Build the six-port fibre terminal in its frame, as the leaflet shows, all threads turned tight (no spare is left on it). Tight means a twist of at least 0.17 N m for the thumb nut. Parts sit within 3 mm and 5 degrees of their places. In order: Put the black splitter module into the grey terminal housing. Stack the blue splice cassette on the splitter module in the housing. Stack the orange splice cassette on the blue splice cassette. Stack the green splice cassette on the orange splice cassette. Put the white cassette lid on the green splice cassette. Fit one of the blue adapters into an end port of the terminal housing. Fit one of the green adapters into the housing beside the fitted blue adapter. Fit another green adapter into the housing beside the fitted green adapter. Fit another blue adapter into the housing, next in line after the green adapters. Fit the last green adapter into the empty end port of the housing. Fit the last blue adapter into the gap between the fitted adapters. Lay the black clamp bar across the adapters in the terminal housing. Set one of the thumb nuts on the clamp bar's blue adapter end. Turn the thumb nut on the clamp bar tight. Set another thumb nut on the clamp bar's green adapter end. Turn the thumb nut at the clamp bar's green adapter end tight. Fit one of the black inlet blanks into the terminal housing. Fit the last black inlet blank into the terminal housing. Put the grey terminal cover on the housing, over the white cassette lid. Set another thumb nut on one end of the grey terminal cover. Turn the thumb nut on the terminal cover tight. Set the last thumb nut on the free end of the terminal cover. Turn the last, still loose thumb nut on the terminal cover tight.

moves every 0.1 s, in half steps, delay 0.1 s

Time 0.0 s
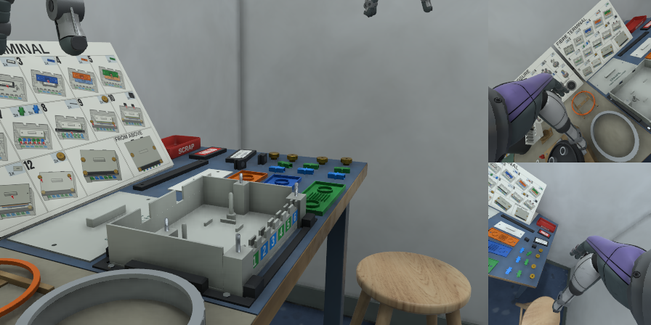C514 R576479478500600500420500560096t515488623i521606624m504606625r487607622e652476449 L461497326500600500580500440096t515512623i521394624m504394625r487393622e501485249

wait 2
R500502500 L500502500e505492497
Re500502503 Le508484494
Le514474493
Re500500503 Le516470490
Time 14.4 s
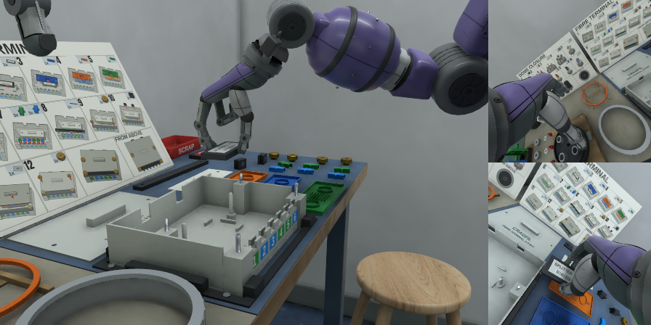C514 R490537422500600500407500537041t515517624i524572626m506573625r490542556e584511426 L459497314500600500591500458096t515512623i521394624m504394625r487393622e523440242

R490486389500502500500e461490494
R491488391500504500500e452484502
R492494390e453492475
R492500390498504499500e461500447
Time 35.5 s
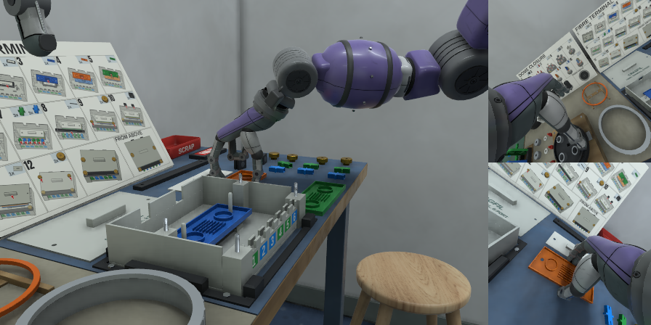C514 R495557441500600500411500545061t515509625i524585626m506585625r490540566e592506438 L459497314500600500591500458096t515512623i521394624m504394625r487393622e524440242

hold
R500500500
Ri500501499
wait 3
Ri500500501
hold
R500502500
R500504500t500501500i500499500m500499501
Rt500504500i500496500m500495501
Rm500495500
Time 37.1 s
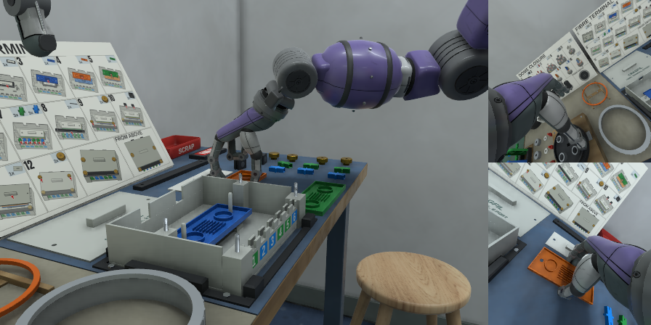C514 R494557441499600500411499545056t515510625i524581626m506582626r490540566e592506438 L459497314500600500591500458096t515512623i521394624m504394625r487393622e524440242

Rt501511499i500498499m500496499r500500497
Ri499497500r500500497
R500490500t501510499i499495500m500494499r500500497
R500472500r500500497
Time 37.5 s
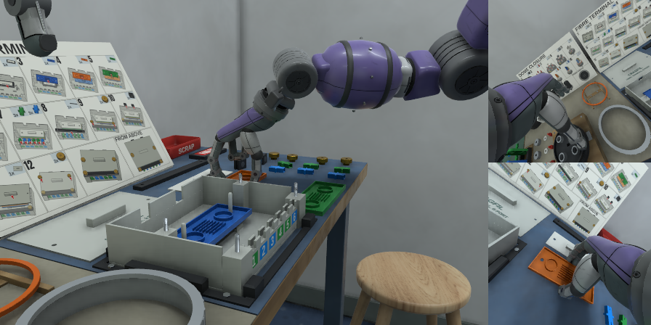C514 R495557441500600500411500545054t515513624i524582625m506582625r490540563e592506438 L459497314500600500591500458096t515512623i521394624m504394625r487393622e524440242

R498442499r500500497
R500420497
R498412477t500510499r500501497
R493414448500498500500
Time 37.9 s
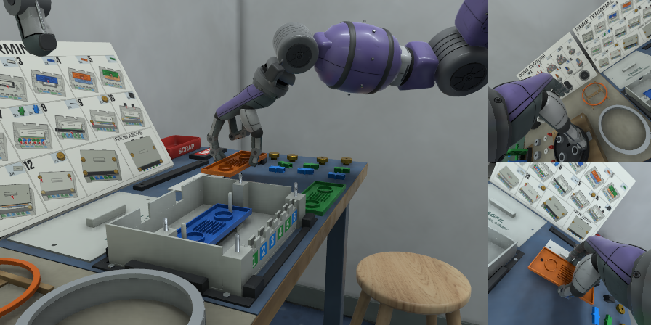C514 R495544441500600500411500545054t515513624i523581625m506581625r490540560e591504440 L459497314500600500591500458096t515512623i521394624m504394625r487393622e524440242

R489436419
R486456401r500501498
R485480389e456514453
R484492386500498500500
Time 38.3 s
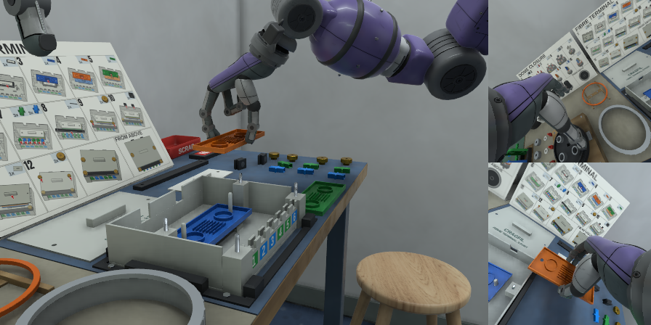C514 R493532424499600500410499544054t515513624i523581625m506581625r490542557e585505437 L459497314500600500591500458096t515512623i521394624m504394625r487393622e524440242

R486500385
R484502386498496499500
R484506386
R484512386
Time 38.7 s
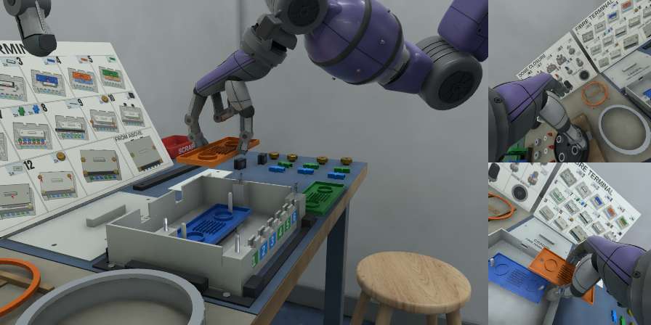C514 R490532401500600500409500542054t515513624i523581625m506581625r490542556e577508425 L459497314500600500591500458096t515512623i521394624m504394625r487393622e524440242

R489528403501498498500
R491544420e487506453
R494550457e499506479
R498544483499500502500
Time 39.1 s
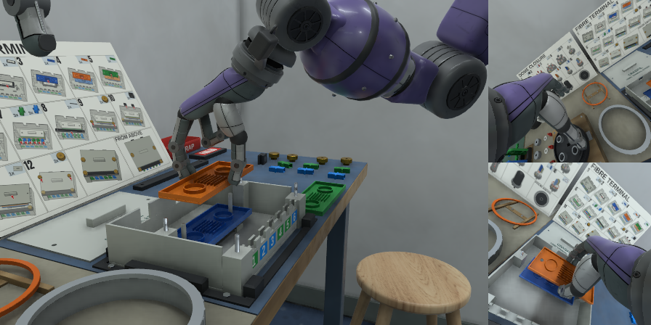C514 R487539382501600500409500542054t515513624i523581625m506581625r490542556e572510412 L459497314500600500591500458096t515512623i521394624m504394625r487393622e523440242

R500528497
hold
hold
hold
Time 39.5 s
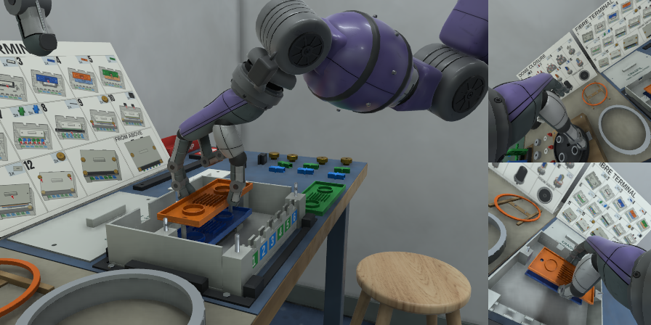C514 R487543381500600500409500542054t515513624i523581625m506581625r490542556e573511411 L459497314500600500591500458096t515512623i521394624m504394625r487393622e524440242

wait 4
R499504502
R499506502
R499506502
R500506500
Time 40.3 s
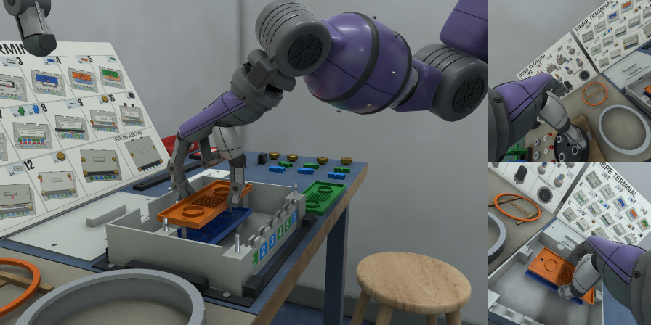C514 R487544382500600500409500542054t515513624i523581625m506581625r490542556e573511411 L459497314500600500591500458096t515512623i521394624m504394625r487393622e524440242

R500506500
R500508500
R500510500
R500512500
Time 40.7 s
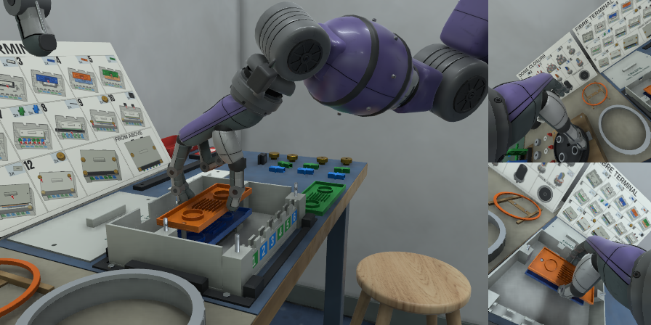C514 R487545382500600500409500542054t515513624i523581625m506581625r490542556e573511411 L459497314500600500591500458096t515512623i521394624m504394625r487393622e524440242

R500512500
R500512500
R502512501
R500512500
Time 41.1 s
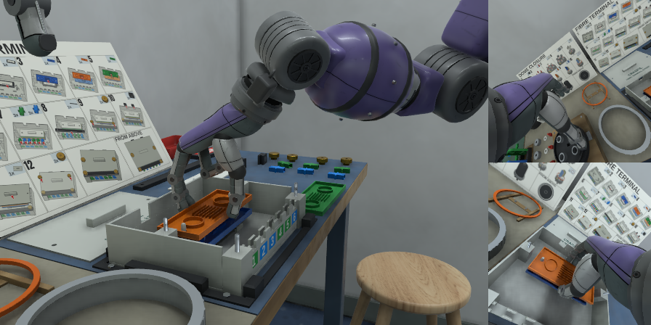C514 R487548382500600500409500542054t515513624i523581625m506581625r490542556e574511410 L459497314500600500591500458096t515512623i521394624m504394625r487393622e524440242

R500512500
R501510498
R501510498
R500508500
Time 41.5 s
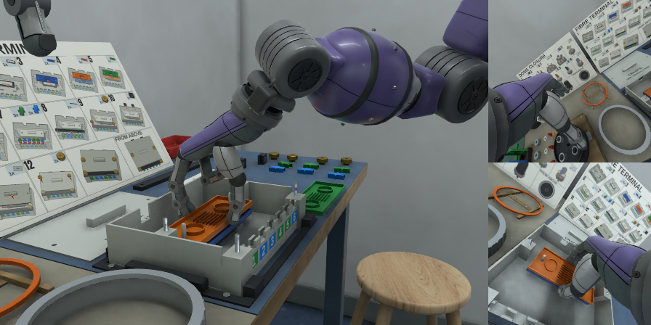C514 R487550382500600500409500541054t515513624i523581625m506581625r490542556e574512410 L459497314500600500591500458096t515512623i521394624m504394625r487393622e524440242

hold
R500502500t499510500i501495500r500501500
hold
hold
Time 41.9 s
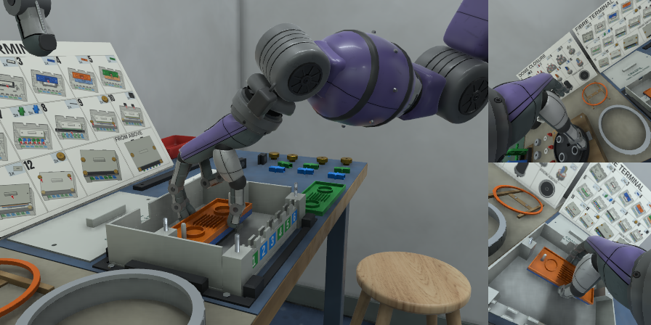C514 R487551382500600500409500542054t515512625i524581625m506581625r490543556e575512410 L459497314500600500591500458096t515512623i521394624m504394625r487393622e524440242

Rt500506500i500497500m500497500
Rt500501500i499500500m500499500
Rt500499500i499501500m500501500
Rt500499500i500502500m500501500
R500500500t500498500i500502500m500502500
Rt500497500i500503500m500503500
Rt500496500i500503500m500504500
Rr500498504
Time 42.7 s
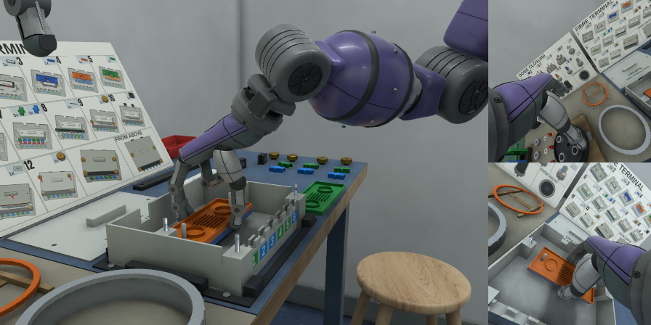C514 R487551382500600500409500542061t515509625i524585626m507585625r490543556e575512410 L459497314500600500591500458096t515512623i521394624m504394625r487393622e524440242

Rm500501500r500499505
Ri500501500r500499505
R500492500r500499505
R500472500r500499505
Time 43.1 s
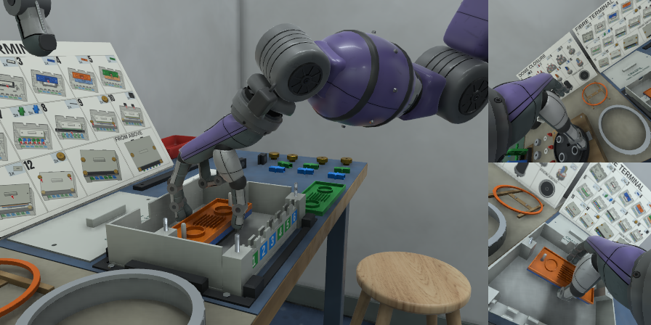C514 R487551382500600500409500542065t515507625i524587626m507587625r490541561e575512410 L459497314500600500591500458096t515512623i521394624m504394625r487393622e524440242

R506450505
R520430519
R541428539t500499500i500501500m500501500e517498540
R563444559e541500557
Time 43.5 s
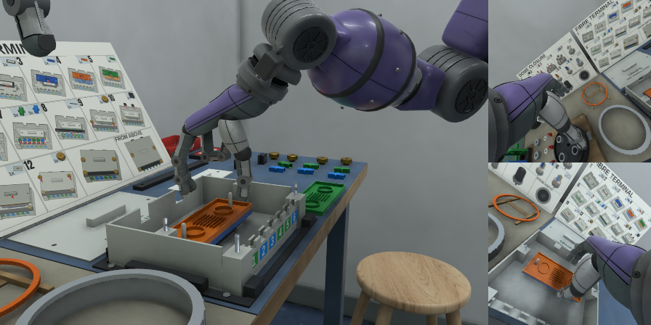C514 R490540384499600500409500542065t515507625i524587626m507587625r490541566e575511412 L459497314500600500591500458096t515512623i521394624m504394625r487393622e524440242

R578470572501502498500e566502565
R585490580e583500566
R586500581e592494568
R588504582e599486568
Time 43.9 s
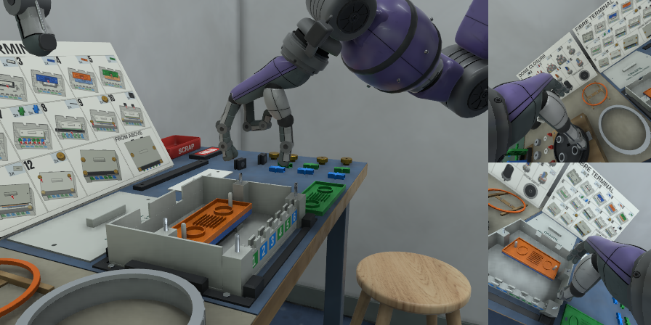C514 R505534399499600500409499542067t515506625i524588626m507588625r490541566e586511424 L459497314500600500591500458096t515512623i521394624m504394625r487393622e524440242

R589508581501502498500e606476566
R587518579e610464564
R577534571500502500500
R560562557
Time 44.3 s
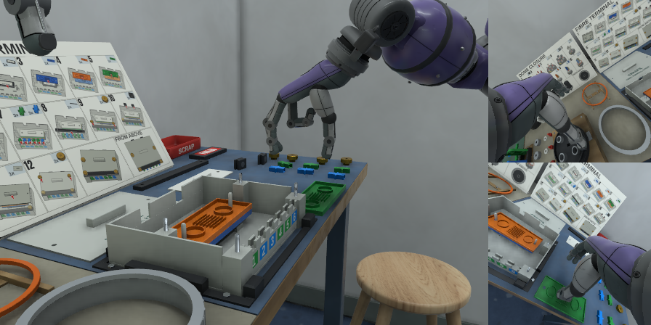C514 R523537415500600500410499543067t515506625i524588626m507588625r490541566e608507438 L459497314500600500591500458096t515512623i521394624m504394625r487393622e524440242

R539576537
R520574519
R506552505
R501528498
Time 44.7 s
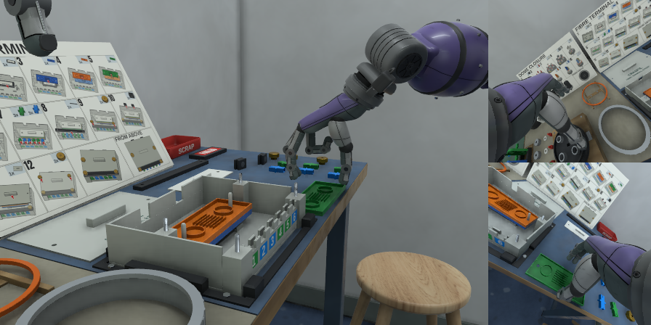C514 R530550422500600500410500543067t515506625i524588626m507588625r490541566e622502442 L459497314500600500591500458096t515512623i521394624m504394625r487393622e524440242

hold
hold
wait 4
R499502502
R499504502501502498500
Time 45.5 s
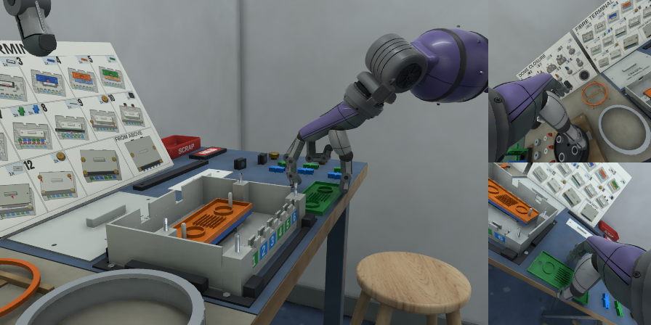C514 R530552421499600500410499543067t515506625i524588626m507588625r490541566e622502441 L459497314500600500591500458096t515512623i521394624m504394625r487393622e524440242

R499506502
R500508500
R500510500
R500512500
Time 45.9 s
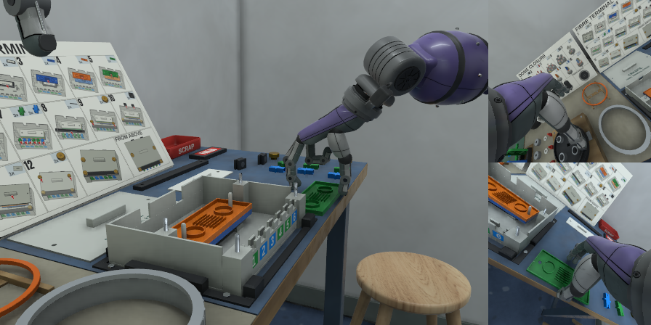C514 R530554422500600501410500544067t515506625i524588626m507588625r490541566e622503440 L459497314500600500591500458096t515512623i521394624m504394625r487393622e524440242

R500512500
R500510500
R500508500
R500506500
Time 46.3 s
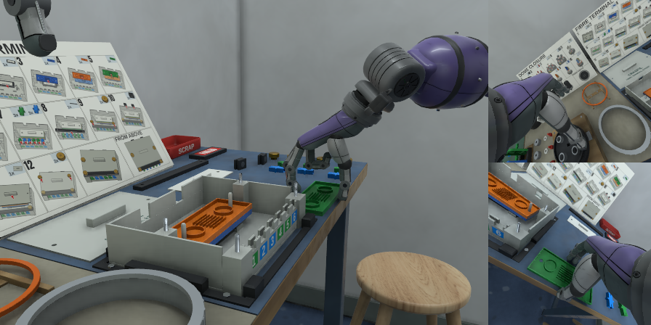C514 R530556422500600501410500544067t515506625i524588626m507588625r490541566e622503439 L459497314500600500591500458096t515512623i521394624m504394625r487393622e524440242

R500506500
hold
R500504500
R500500500
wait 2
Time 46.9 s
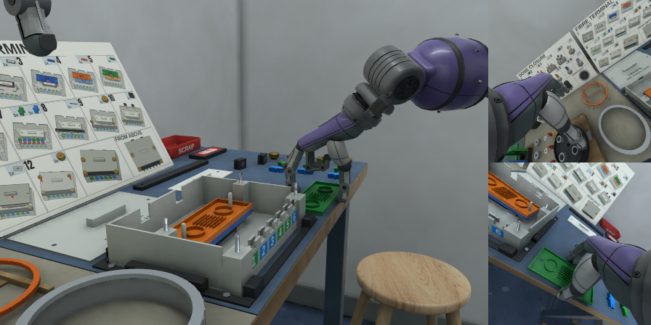C514 R530557422500600501410500544067t515506625i524588626m506588625r490541566e622503439 L459497314500600500591500458096t515512623i521394624m504394625r487393622e524440242

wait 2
Rm500501501
hold
R500504500
Rt500502500i500496500m500496500
Rm500495500
Rt500503500i500496500
Ri500495500m500495500
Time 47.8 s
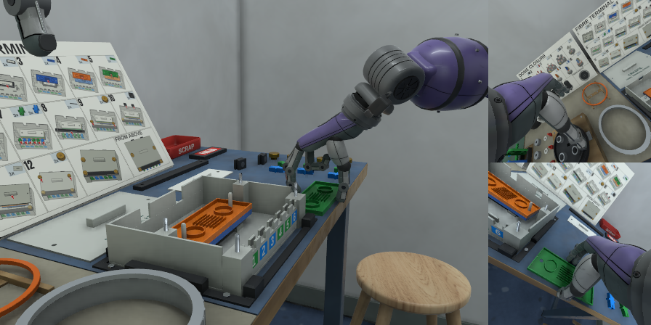C514 R529557422500600501410499544063t515507625i524584626m506586626r490541566e622503439 L459497314500600500591500458096t515512623i521394624m504394625r487393622e524440242

Rt500502500i500495500m500495500
Rt500503500i500495500m500495500
Ri500495500m500495500
Rt500498500i499500500m500495500
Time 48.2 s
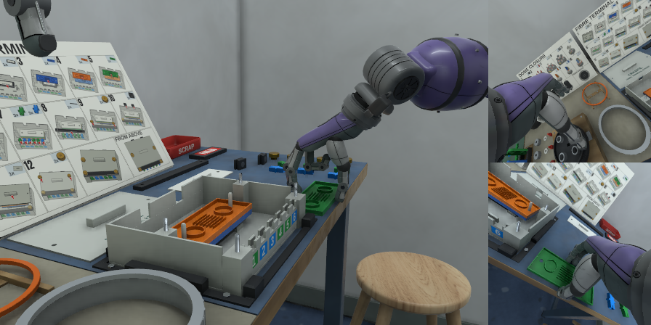C514 R529557422499600501410499544058t515509625i524580626m506584626r490541566e622503439 L459497314500600500591500458096t515512623i521394624m504394625r487393622e524440242

Ri500501500m500495500
Rm500495500
Rt500499500m500495500
Rm500495500
Rt500498500m500495500
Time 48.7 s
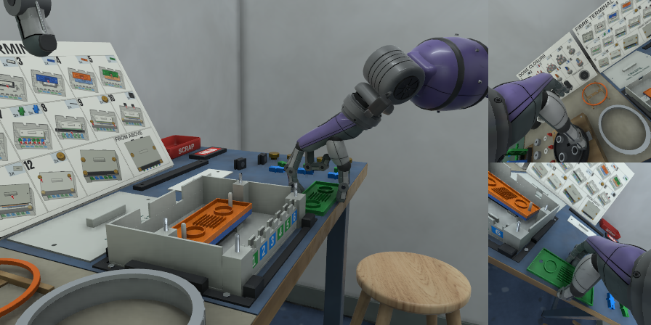C514 R529557422499600501410499544058t515507625i524580626m507579626r490541566e622503439 L459497314500600500591500458096t515512623i521394624m504394625r487393622e524440242

Rm500494500
hold
Rt501499500m500494500
Rt501502500i500498500m500498499
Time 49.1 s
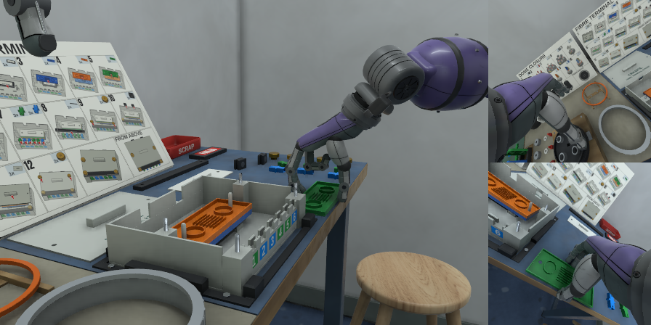C514 R529557422499600501410499544059t515505625i524580626m507576626r490541566e622503439 L459497314500600500591500458096t515512623i521394624m504394625r487393622e524440242

Rt500507500i499496500m500497499r500500498
R503498500t500510500i499495500m500496499r500500497
R503484500i499494499m500495499r500500497
R500460500t500509499i500495499m499493498r500500497
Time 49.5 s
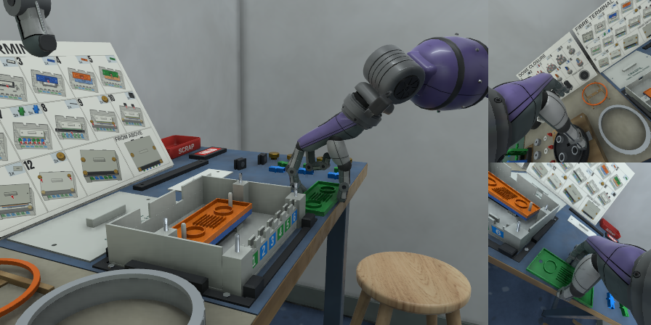C514 R530556422500600501410500544055t515507625i523577626m507576625r490541563e622503439 L459497314500600500591500458096t515512623i521394624m504394625r487393622e524440242

R497432497m499492498r500500497
R489416491
R473412476t499510500r500501497
R455422458500498500500e423524486
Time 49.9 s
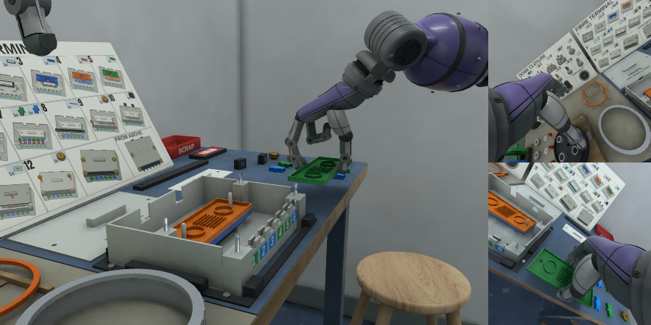C514 R528542421500600501410499544054t515506624i524576625m506575625r490541560e620502441 L459497314500600500591500458096t515512623i521394624m504394625r487393622e524440242

R437446441
R424468432m500494499r500501498
R417486424498498499500
R417494422
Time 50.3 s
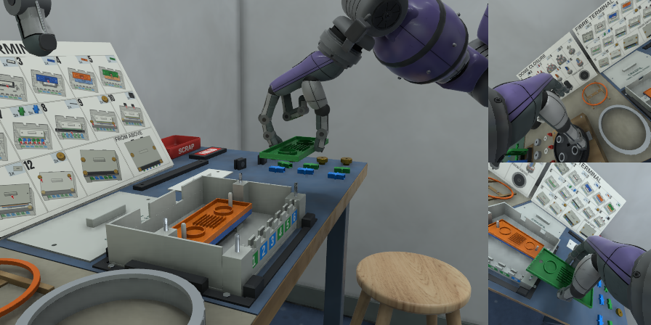C514 R515532409500600501410500543054t515507624i524576625m506575625r490542557e602509435 L459497314500600500591500458096t515512623i521394624m504394625r487393622e523440242

R417500422
R420502424500498500500e413502442
R420508424e418494443
R425518431e432492447
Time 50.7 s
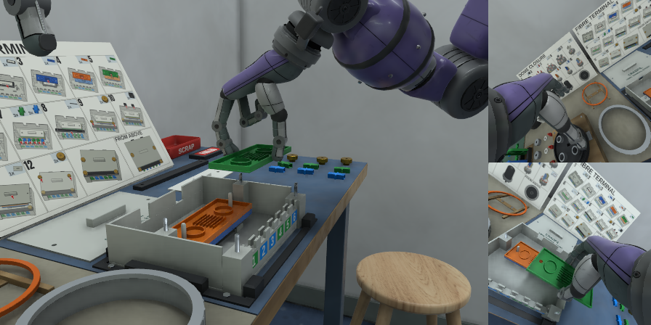C514 R498532392501600500409501542054t514507624i524576625m506575625r490542557e582511421 L459497314500600500591500458096t515512623i521394624m504394625r487393622e523440242

R438536444499498502500
R456548459
R480548481
R494538495
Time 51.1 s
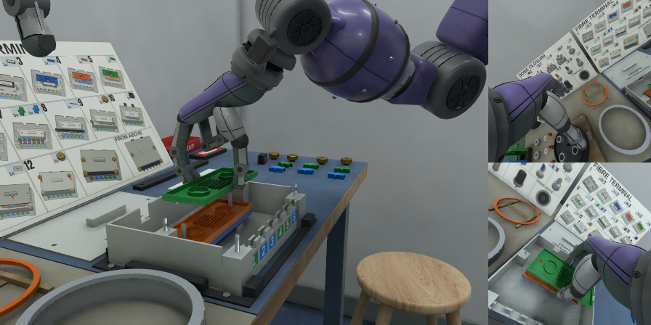C514 R487539382501600500409501541054t514507624i524576625m506575625r490542557e571510411 L459497314500600500591500458096t515512623i521394624m504394625r487393622e523440242

R502522501
hold
hold
hold
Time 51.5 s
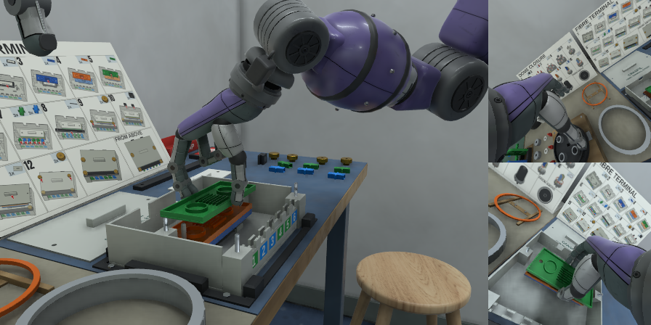C514 R487543382500600500409500541054t514507624i524576625m506575625r490542557e572511410 L459497314500600500591500458096t515512623i521394624m504394625r487393622e524440242

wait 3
R495498503t499510500r500501499
R492498504
R492498504
hold
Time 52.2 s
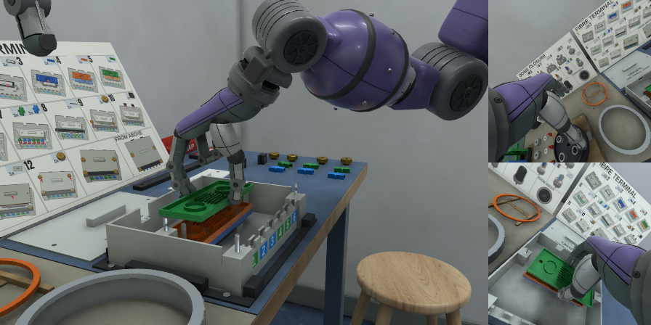C514 R486543382500600500409500541054t514507624i524576625m506575625r490543556e572510411 L459497314500600500591500458096t515512623i521394624m504394625r487393622e524440242

hold
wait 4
R500502500
R501504498
R501506498
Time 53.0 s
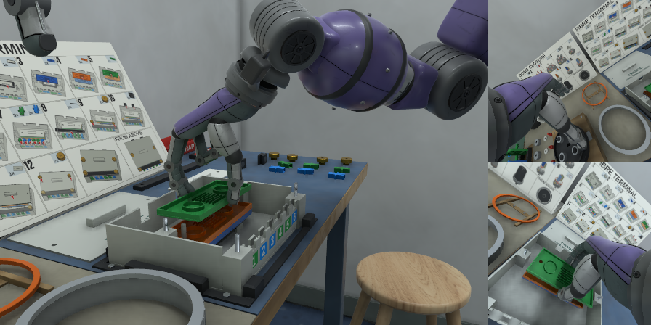C514 R486543382500600500409500541054t514507624i524576625m506575626r490543556e572510411 L459497314500600500591500458096t515512623i521394624m504394625r487393622e524440242

R501506498
R500506500
R500506500
R500508500
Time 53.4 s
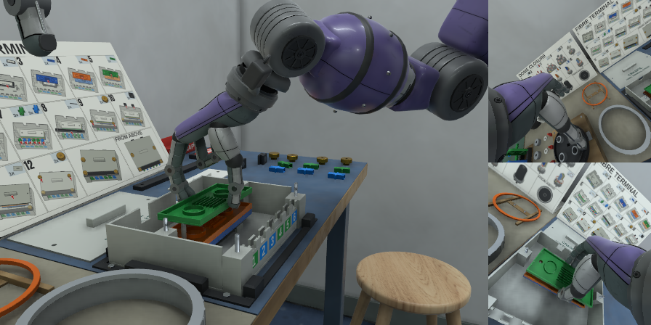C514 R486544382500600500409500541054t514507624i524576625m506575626r490543556e572510410 L459497314500600500591500458096t515512623i521394624m504394625r487393622e524440242

R500510500
R500512500
R500512500
R500512500
